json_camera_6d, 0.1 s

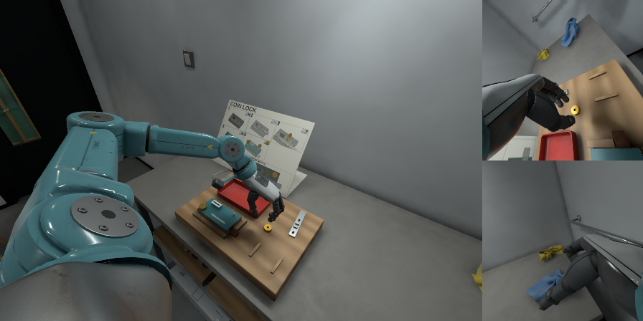R 443 344 104, -16 -2 99, 97 -18 15, 96, tips 15 -12 123, 21 106 124, 4 106 125. L 64 155 606, 0 83 56, -96 -16 23, 29, tips 15 -25 124, 24 -69 125, 6 -69 125. Base. Head 55 34. Camera 571, 0 -83 -55
{"right": {"position": [0.443, 0.344, 0.104], "rotation": [-0.171, -0.984, -0.051, 0.973, -0.177, 0.149], "gripper": 0.096, "thumb": [0.015, -0.012, 0.123], "index": [0.021, 0.106, 0.124], "middle": [0.004, 0.106, 0.125]}, "left": {"position": [0.064, 0.155, 0.606], "rotation": [-0.279, 0.535, -0.797, -0.960, -0.159, 0.229], "gripper": 0.029, "thumb": [0.015, -0.025, 0.124], "index": [0.024, -0.069, 0.125], "middle": [0.006, -0.069, 0.125]}, "base": [0.000, 0.000, 0.000], "head": [0.953, 0.588]}

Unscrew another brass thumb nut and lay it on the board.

{"right": {"position": [0.443, 0.344, 0.104], "rotation": [-0.171, -0.984, -0.050, 0.973, -0.177, 0.149], "gripper": 0.096, "thumb": [0.015, -0.012, 0.123], "index": [0.021, 0.106, 0.124], "middle": [0.004, 0.106, 0.125]}, "left": {"position": [0.019, 0.145, 0.616], "rotation": [-0.556, 0.459, -0.693, -0.831, -0.315, 0.459], "gripper": 0.031, "thumb": [0.015, -0.024, 0.124], "index": [0.024, -0.070, 0.125], "middle": [0.006, -0.070, 0.125]}, "base": [0.000, 0.000, 0.000], "head": [0.952, 0.588]}
